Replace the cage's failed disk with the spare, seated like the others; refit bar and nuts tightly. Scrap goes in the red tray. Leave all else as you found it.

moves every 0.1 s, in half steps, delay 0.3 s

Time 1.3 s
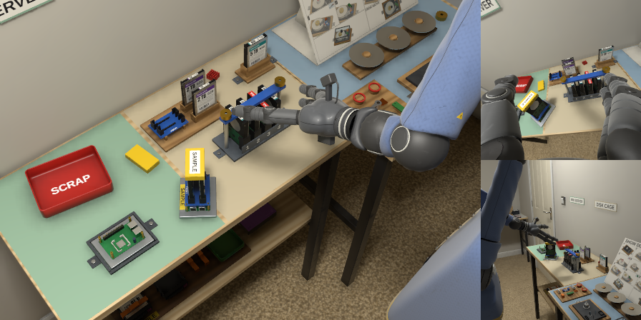C552 R527727459435542563576534556152t500408677i515590678m485590678e624604455

R500498498
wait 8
R500498498498502502500t500501500i500499500m500499500
R494498503483508512500t500509500i500491500m500491500e515494505
R489500509464514525500t500512500i500488500m500488500
R485500515447522537500t500511499i500489499m500489499e529508572
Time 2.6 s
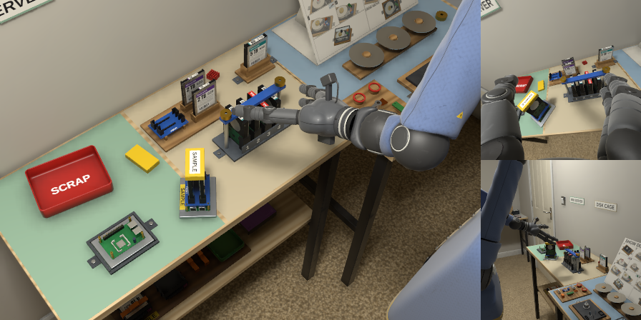C552 R527727460435542563576535555152t500408677i515590678m485590678e624604455

R484502520436528542500t500508499i500490499m500490499e531518597
R480500522428532543500t500506500i500489500m500489500e534526607
R480500520426536541500t500506500i500488500m500488500e534530609
R480502520425538539500t500506500i500488500m500488500e532536605
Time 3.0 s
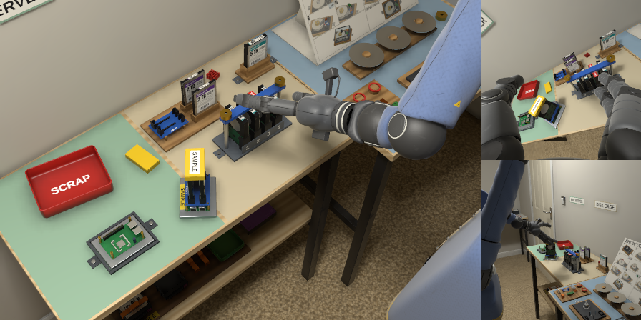C552 R525727462434546559571563531132t500422677i515576678m485576678e629606467

R480504520429540537500t500507500i500488500m500488500e529540600
R480504520429544533500t500508500i500488500m500488500e527544594
R480504520428546529500t500509500i500488500m500488500e524546588
R480504520430546525500t500509500i500488496m500488496e521544578
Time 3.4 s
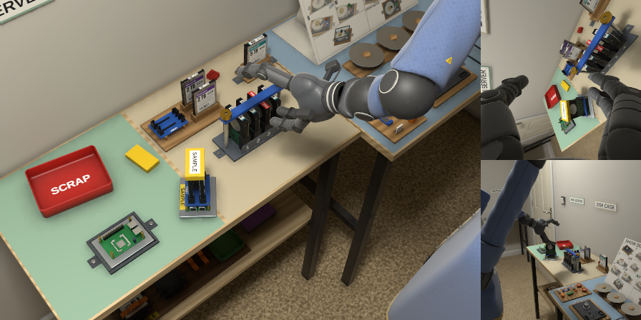C552 R521728467433556549549583473109t500430677i515562678m485562678e635612488

R478506520432550522500t500509500i500488491m500488491
R480506518433552518500t500510500i500487484m500487484
R480506518435554514500t500510500i500488487m500488487
R480506518439556510500t500511494i500489492m500489492
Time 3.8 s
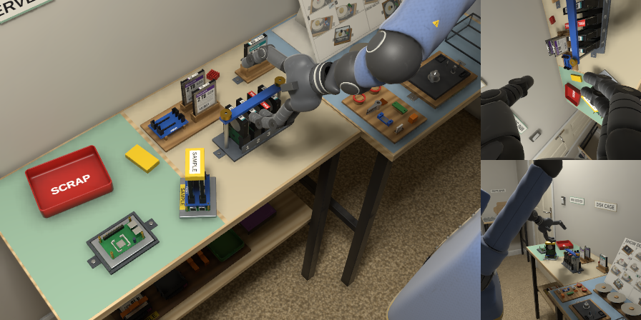C552 R516730471437566540515561422083t500440677i515546676m485546676e639621503

R480508518442558507500t500512488i500491497m500491497e497526528
R479510516444562503500t500512484e491518515
R481508516448562501500t500512488e484526520
R481510516451564497500t500509494e472536525
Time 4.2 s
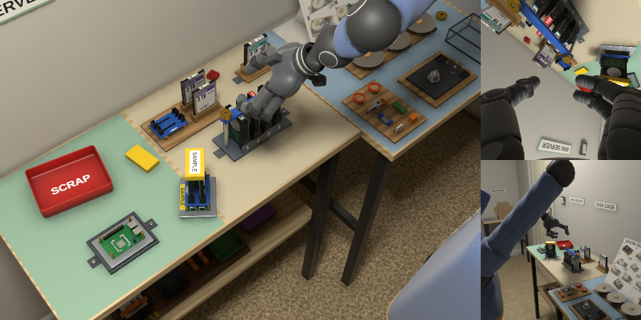C552 R512732476445578530474518405053t500454673i515530661m485530661e639629513

R482512518455564494500t500507498e464536521
R483512514459566492500t500503501e459534514
R485514509461568490500t500499501i500494498m500494498e455534510
R487516507465570487500t500502500i500499500m500499500e452532503
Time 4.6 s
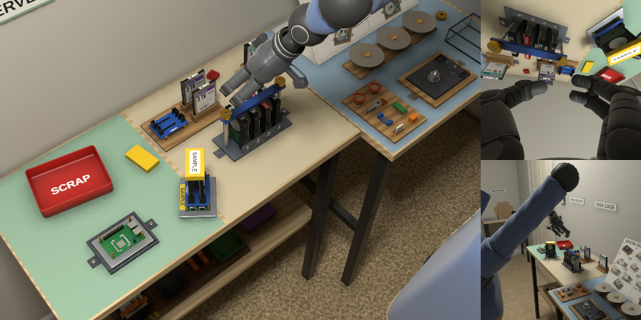C552 R509734480458588522433486427034t500469659i515526660m485526660e634635516

R489518507468570485500i500501500m500501500e456510482
R489518507472570485500t500503499e458504476
R490516505476570484500e459494468
R492520505478570482500e453504474
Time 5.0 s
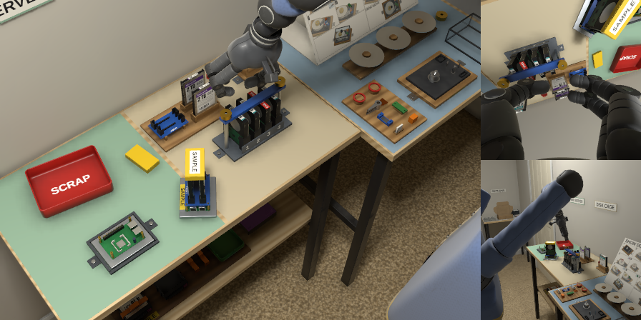C552 R506738482475596513406479474030t500471659i515523659m485523659e624640516

R494520501482566482500e453508474
R496518500489552485500e463502473
R498510498493538489500e474502480
R500502498497520494500
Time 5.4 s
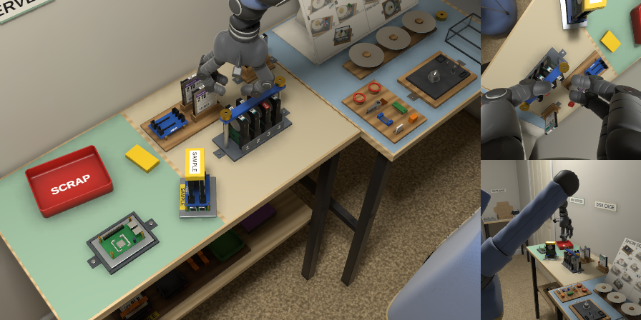C552 R505743484492600504404492527030t500473659i515525660m485525660e615640510

hold
hold
hold
hold
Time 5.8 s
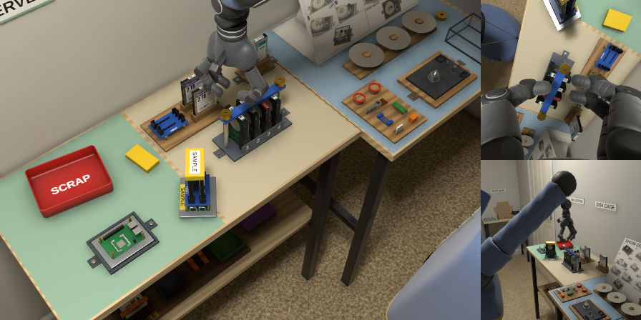C552 R505745484500600500413500549030t500473659i515525660m485525660e612640507

R500498496
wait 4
R500496496
hold
hold
R500498496
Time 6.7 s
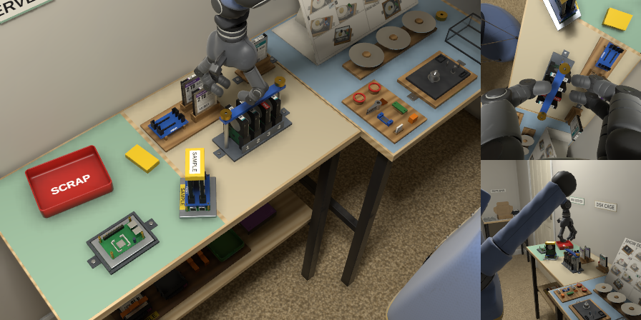C552 R505745484500600500413500549030t500473659i515525660m485525660e612640507

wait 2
R489520487500514500500
R478540480500528500500
R480554482500522500500
R489550489500510500500e477534514
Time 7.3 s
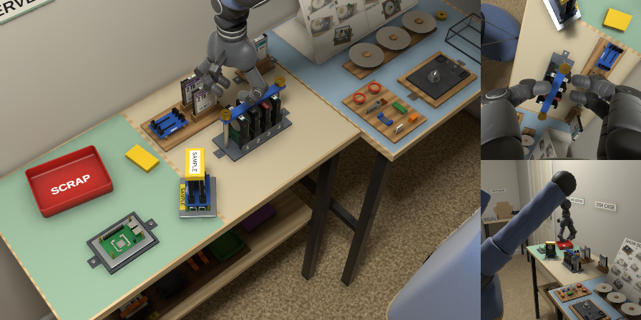C552 R504746483500600500415500552030t500473659i515525660m485525660e611641507

R497544494e487526513
R500534498e491522511
R502520498e495516509
hold
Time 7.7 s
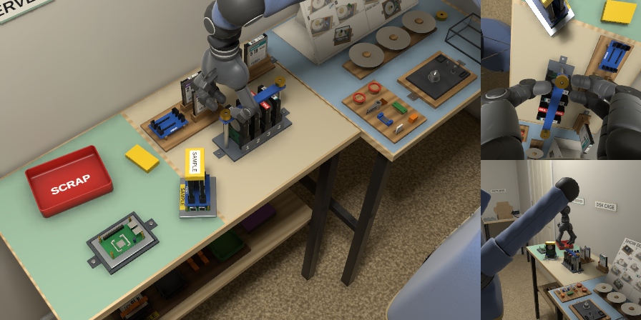C552 R501757481500600500421500561030t500473659i515525660m485525660e606648510

hold
Rt500505500i500496500m500496500
Rt500512500i500489500m500489500
Rt500506497i500496498m500496498
Rt500499500i500498500m500498500
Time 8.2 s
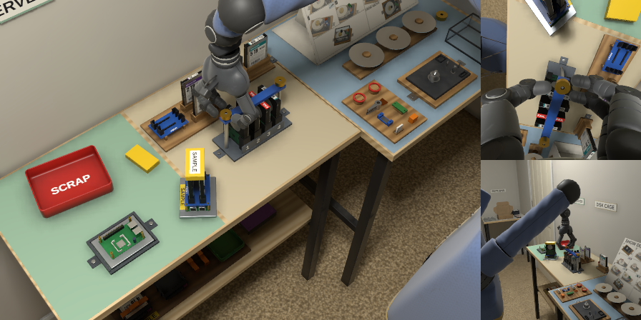C552 R501760481500600500421500561029t500473659i515525660m485525660e605649511

Rt500503497i500496498m500496498
Rt500513493i500487495m500487495
Rt500517490i500485493m500485493
Ri500485492m500485492
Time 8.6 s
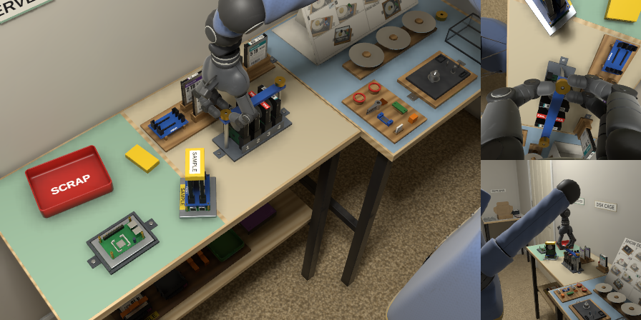C552 R501760481500600500421500561018t500479658i515520659m485520659e605649511

Rt500517489i500484491m500484491
Rt500519487i500482490m500482490
Rt500522486i500480489m500480489
R500498498500494500500
R500498498500460500500
R500498498500422500500i500480488m500480488e500476480
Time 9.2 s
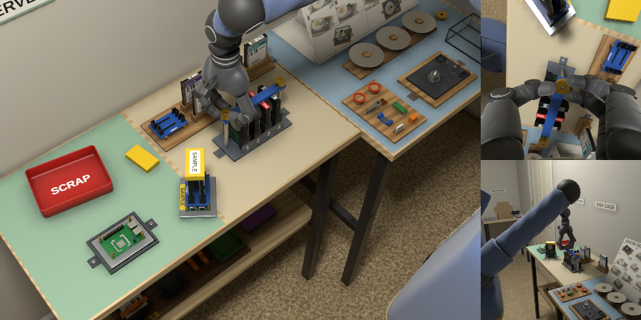C552 R501760481500600500421500561015t500481657i515518659m485518659e605649511

R500498498500402498500
R500498498500396498500e499468468
R500498498500394500500
R500498498502392500500e501466464
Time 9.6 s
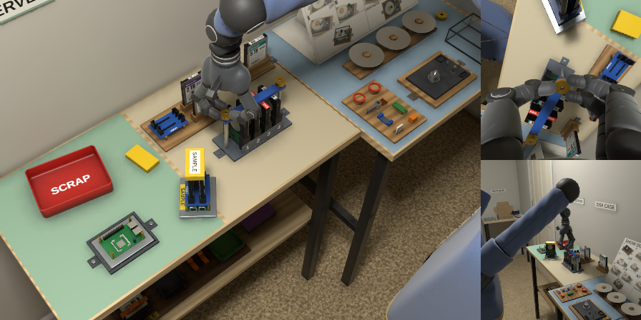C552 R501760481500600500404500528014t500481658i515518660m485518660e606644507

R498498498502392500500e498464458
R498498496502392500500
R498498496500392500500e498468458
R498498496500392500500
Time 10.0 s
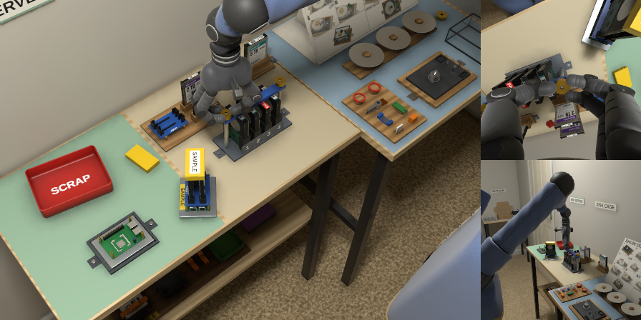C552 R501760481500600500412500452014t500481658i515518660m485518660e607637500

R498498496502392500500t500519487i500482489m500482489
R498498496502390500500t500517490i500484491m500484491e493470448
R497498494502390500500t500515491i500486492m500486492
R497498494502386500500t500513492i500487493m500487493e493472442
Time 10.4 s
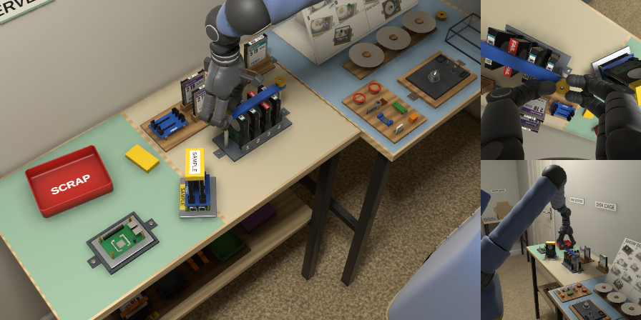C552 R501760482500600499472499404014t500481658i515518660m485518660e608630491

R497498494500388500500i500488493
R497498494500388500500t500512493m500488494e489478443
R499498494502388500500i500489494
R499498494502388500500
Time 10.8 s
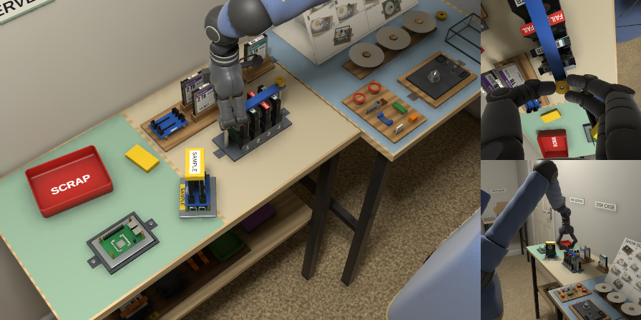C552 R501760481500600500552500414014t500480658i515517660m485518660e607623480

R499498494502392500500e487486445
R499498494500400500500e490492463
R500498496500408500500e492498483
R500498496500412502500e496502500
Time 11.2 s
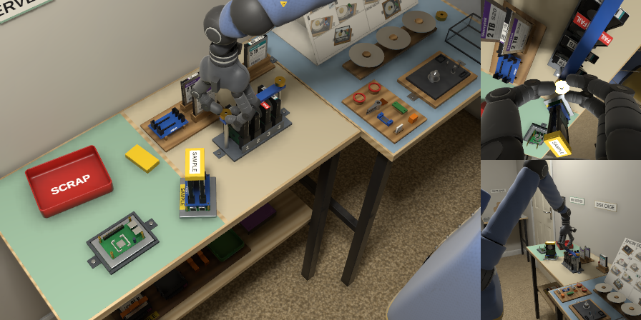C552 R501760481501600500598499479014t500480658i515517660m485517660e605619467

R500498496502414502500e499504510
R500498496500414500500e497504506
R500498496500414500500e497506506
R500498496500414500500e498502500
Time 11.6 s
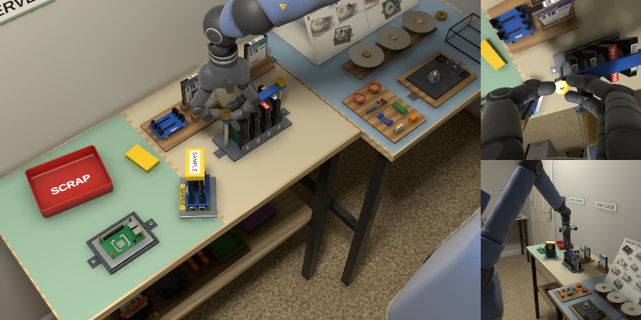C552 R501760481500600500589500545014t500480658i515517660m485517660e605618465

R500498496500414500500e498504504
R500498496500414500500e496502502
R500498496500414500500t500509495i500491495m500491495e499504506
R500498496500414500500t500504498i500496498m500496498e499506512
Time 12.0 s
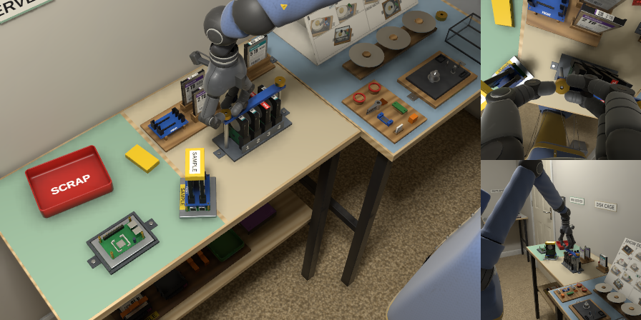C552 R501760481500600500545500589014t500480658i515517660m485517660e605618464

R500498496500412500500t500499500i500501500m500501500e499504506
R500500498500442500500t500498500i500502500m500502500e500506516
R500500498500512500500t500497500i500504500m500503500
R500500498500576500500t500496500i500504500m500503500
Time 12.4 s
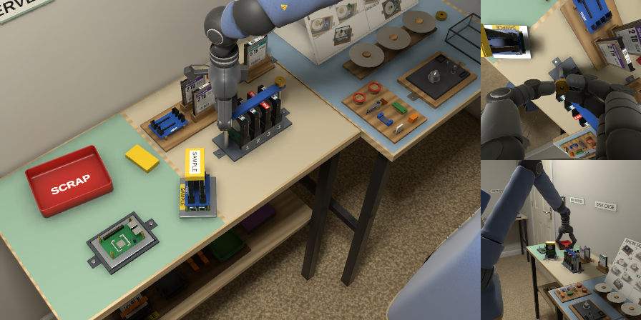C552 R501760481500600500484500599015t500480658i515518660m485518660e605618465

R498498498500604500500
R500498498500610502500t500499500m500502500
R500498498500610502500
R500498498500612500500t500500501
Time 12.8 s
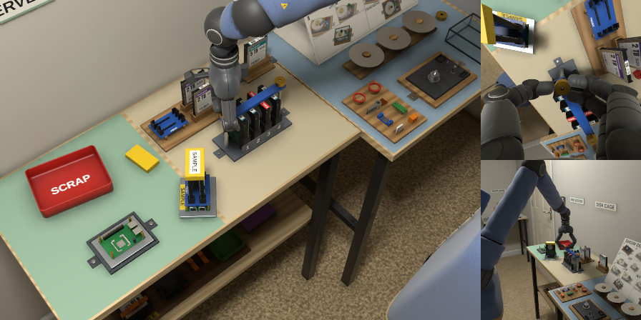C552 R501760480500600500502500600022t500476658i515521660m485521660e606621474

R498498498500614500500i500501500
R498498498500610500500
R500498498500612500500
R500498498500612500500e492536543
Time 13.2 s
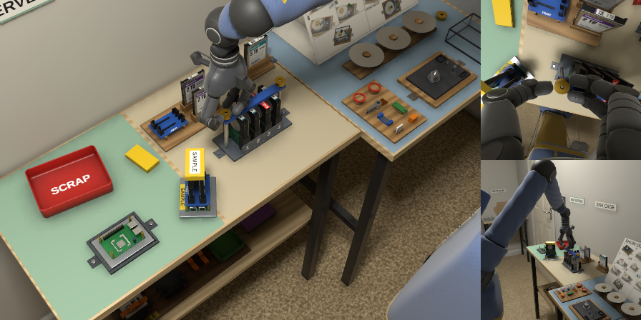C552 R501760481500600500574501567024t500476658i515522660m485523660e607627486

R500498498500610500500
R500498498500606500500
R502500498500606498500
R500500500500606498500e489538533
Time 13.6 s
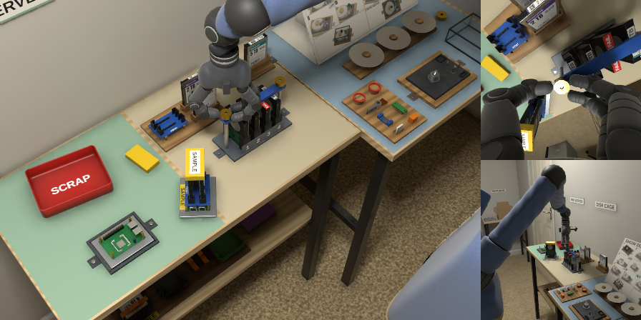C552 R500760481499600500600501491025t500475659i515523660m485523660e607634497

R500498498500600500500
R502498498500592500500e494526521
R502498498500590500500e493520515
R500498496500594500500
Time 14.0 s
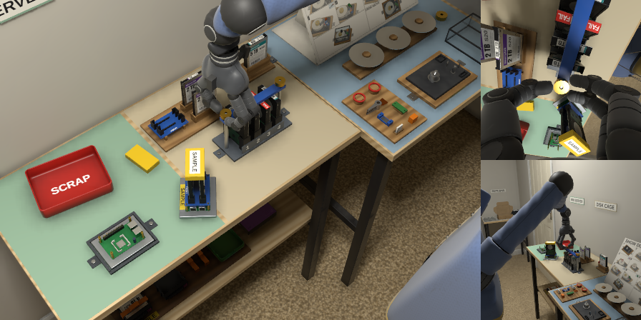C552 R501760481500600500565500424025t500475659i515523660m485523660e606642505

R500498496500598500500
R502500498500602500500e490536525
R502498498500602500500
R502498496500602500500
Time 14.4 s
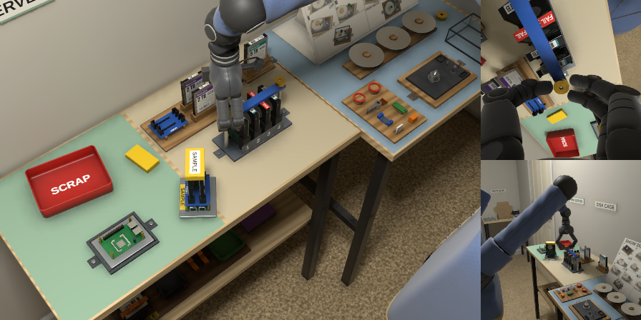C552 R501760481500600500503500400025t500475659i515523660m485523660e606647510

R502498496500602500500e490536521
R502500496500600498500
R502500496500600500500
R500500496500602500500e490532517
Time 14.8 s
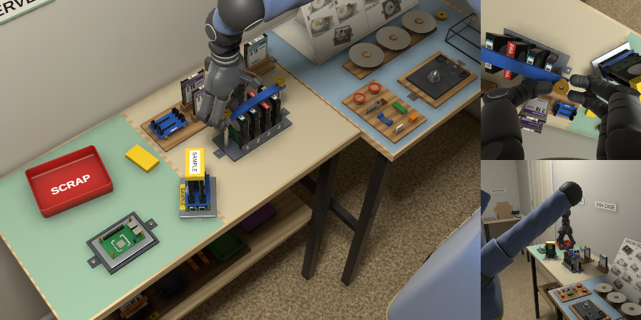C552 R501760481499600500433499425025t500475659i515523660m485523660e605654515

R500498496500604500500
R500498496500600500500t500505500i500495500m500495500
R500498496500594500500e496506500
R500498498500588500500t500505500i500495500m500495500e499488490
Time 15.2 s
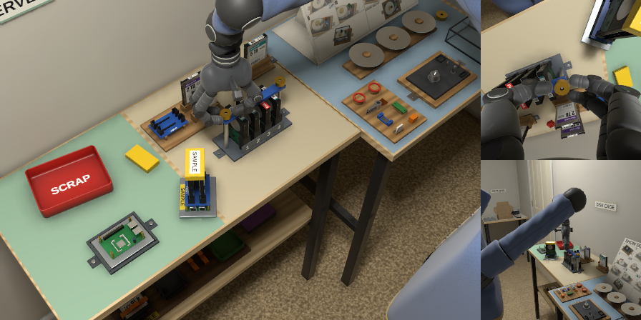C552 R501760481500600500400500491025t500475659i515523660m485523660e603661518

R500496496502560500500t500501499i500499499m500499499
R500498496500526500500t500510493i500492495m500491495
Rt500519487i500484491m500484490
Rt500522485i500481489m500481489
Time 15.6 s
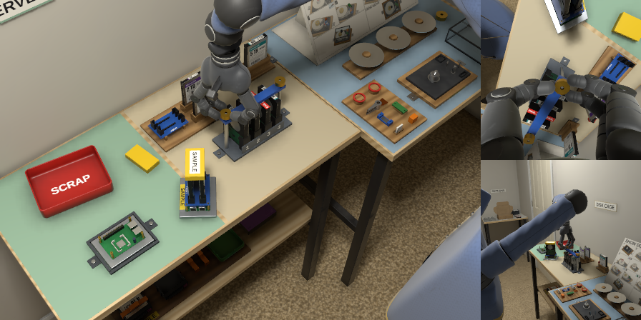C552 R501760481500600500416500554016t500480659i515519660m485519660e603661518

R498496498502496500500t500520487i500484491m500483491
R498494498502470500500t500520489i500484492m500483492e504462476
R498494498500434500500t500518490i500485493m500484493e509446467
R498494498500410500500t500517491i500487494m500486494
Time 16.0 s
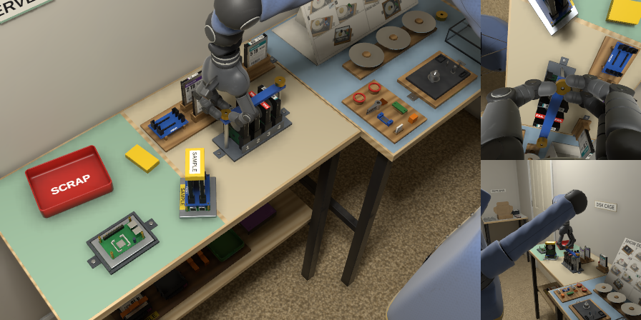C552 R501760481500600500419500558011t500482657i515516658m485516658e603661518

R498496498500402500500t500515492i500489494m500487494e504468478
R498496498500398500500t500512494i500491496m500490495
R498496498500398500500t500510495i500493496m500492496e504468474
R498496498500398500500t500508496i500494497m500493497
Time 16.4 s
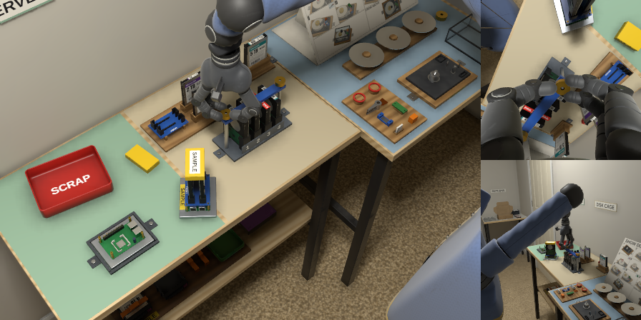C552 R501760481500600500401500513011t500482657i515516659m485516659e605651513

R498496498502404500500t500507496i500495497m500494497
R498498496502410500500
R498498496500410500500t500507497i500495498
R498498496500402500500t500508496
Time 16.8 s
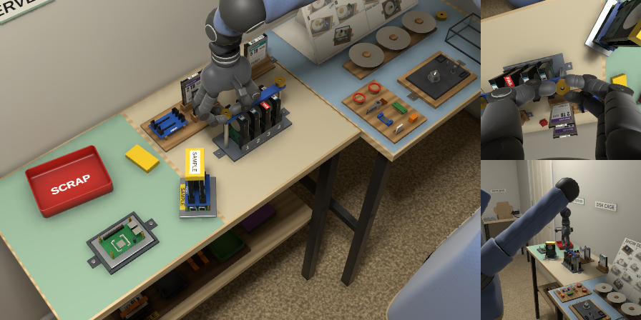C552 R501760481500600500418500443012t500481658i515516659m485516660e606645507

R498498496500396500500t500509496i500494497m500493497
R498498496502394498500
R498498496502394500500e496466456
R497498494500390500500
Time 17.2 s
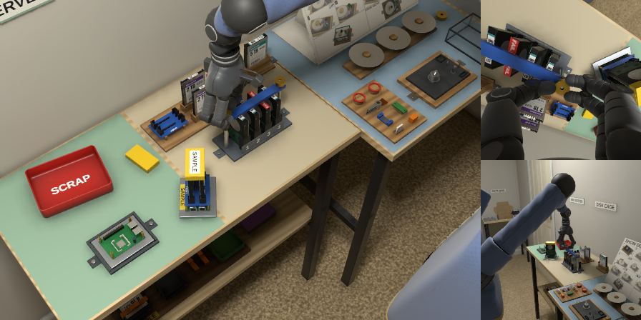C552 R501760482500600500473500404013t500481658i515516659m485516659e607639503

R499498494500390500500
R500498496500388500500e495468452
R499496494500390500500
R499496494502390500500
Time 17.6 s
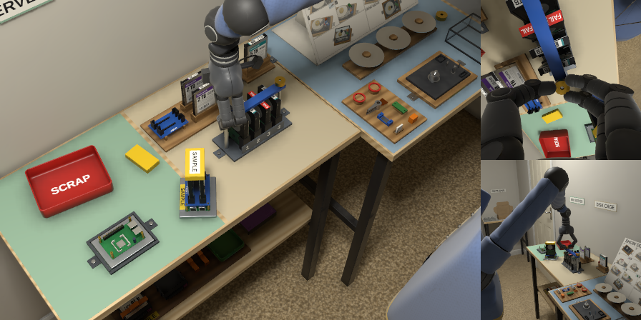C552 R501760481500600500549500413012t500481658i515516659m485516660e607632494

R499498494502388500500e493474446
R499498494500390500500
R500498496500390500500t500508496i500494497m500494497e493476446
R502498496500390500500
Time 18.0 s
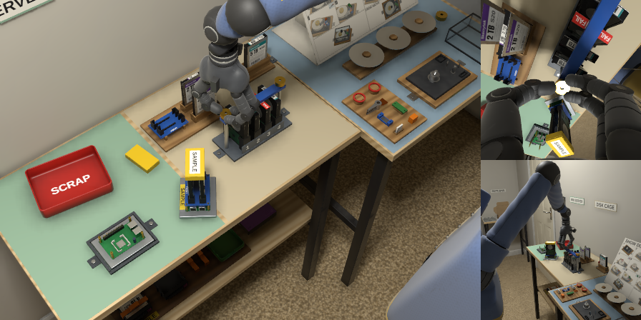C552 R500760481500600500597500476012t500481658i515516660m485516660e607625482

R502498496502392500500
R502498496500402500500
R502498498500410500500
R502498498500416500500e494498478
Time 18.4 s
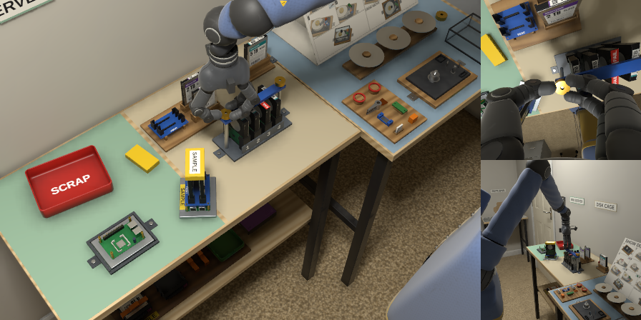C552 R500760481500600500584500554012t500481658i515516660m485516660e606620470

R502498498500414500500e495502494
R500498498500414500500t500506498i500495498m500495498e496502500
R500498498500416500500t500502499i500498499m500498499e497504506
R500498498502416500500t500499500i500501500m500501500e496504502
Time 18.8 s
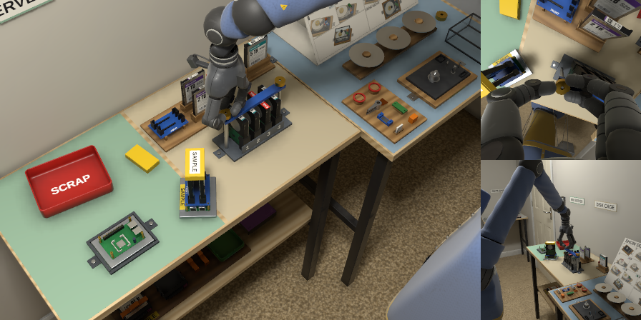C552 R501760480500600500533500595013t500481658i515516660m485516660e605618464

R500498500500448500500t500498500i500502500m500502500e500510524
R500498498500522500500t500497500i500504500m500503500
R498500498500580500500t500496500i500504500m500504500
R498498498500606500500
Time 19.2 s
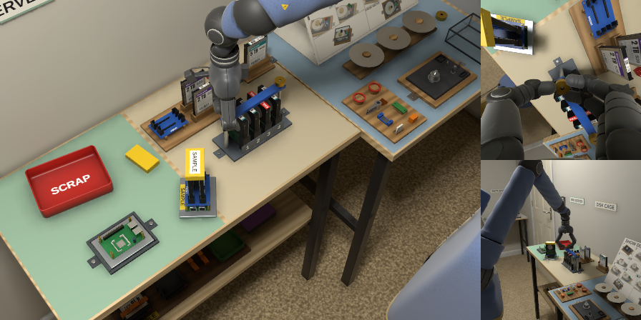C552 R501760480500600500473500596015t500479658i515517660m485518660e606618466

R500498498500610500500
R500498498500612500500
R500498498500612500500i500501500
R498498498500612500500m500501500
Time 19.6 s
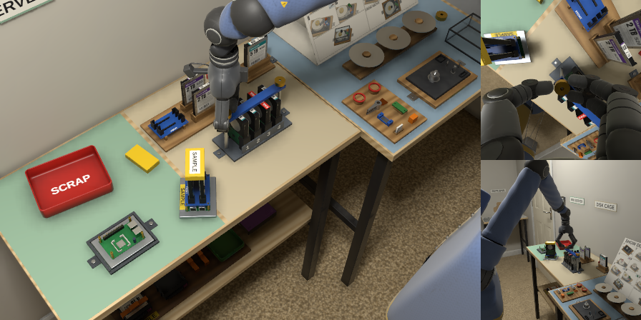C552 R501760481500600500529501596023t500476658i515521660m485522660e607623478

R500498498500610500500i500501500
R500498498502610500500
R500498498502610500500e492536541
R500500498500608500500
